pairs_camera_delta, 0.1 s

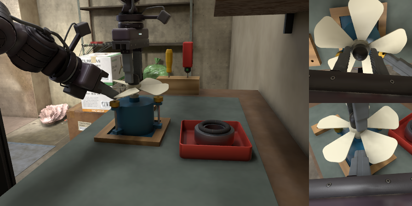R -103 -22 598, 56 36 75, 75 17 -64, 0. L -55 -69 643, 3 96 28, -39 27 -88, 38. Base. Camera 1131, -3 -96 -29

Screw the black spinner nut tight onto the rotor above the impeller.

R: position x=+0 y=+0 z=+0 grip=+1 | L: position x=+0 y=+0 z=+0 rotation rx=-0.3 ry=-11.4 rz=-3.4 grip=-38 | base forward=+0 left=+0 turn_left=+0.0
